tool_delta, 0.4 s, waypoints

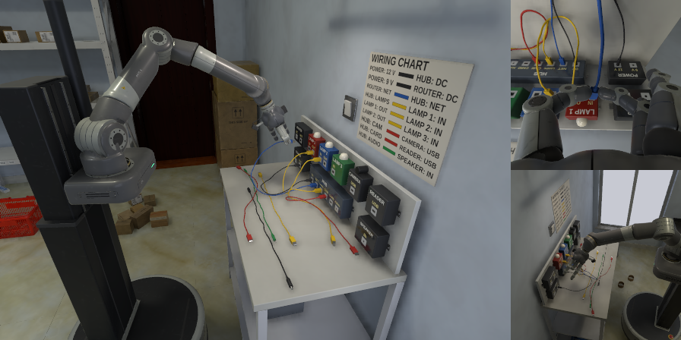R 137 455 1188, 47 88 10, -18 -1 98, 9, tips 0 -19 158, 30 95 177, 0 14 160, -30 94 176. Camera 671, 0 45 89, 100 1 0

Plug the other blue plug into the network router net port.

R505584527493500487491t500510494i500500499m500484491r500500500
